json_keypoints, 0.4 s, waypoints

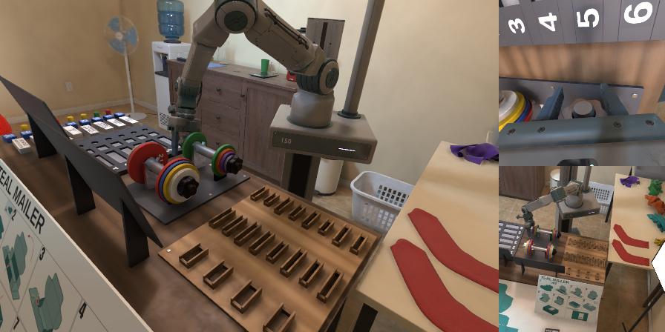R 227 -421 39, 31 1 -95, -86 44 -27, 58. Base. Camera 1057 -20 471, -87 -16 -47, -22 97 7
{"arm": {"points": [189.7, -422.4, 153.1, 260.5, -438.2, 49.8, 193.4, -403.8, 28.3]}, "base": [0.0, 0.0, 0.000]}

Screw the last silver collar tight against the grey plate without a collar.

{"arm": {"points": [174.8, -414.6, 183.8, 245.1, -430.4, 80.4, 178.9, -396.5, 59.1]}}
